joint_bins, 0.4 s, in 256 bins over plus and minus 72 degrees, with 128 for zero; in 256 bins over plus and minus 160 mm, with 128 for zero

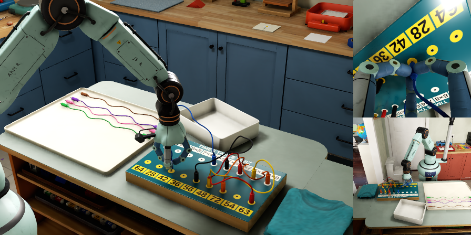R joints 37 31 103 9 39 -69, 375 -305 864, 0 0 -100, 90 43 0, 8, tips 0 -10 129, 12 5 131, -12 5 131. Torso joints 248. Base. Camera -552 -984 1669, 71 50 -49, 57 -82 -2

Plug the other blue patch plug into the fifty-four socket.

130 121 125 127 139 117 0 128 128 128 128 128 128 128 128 128 128 128 128 128
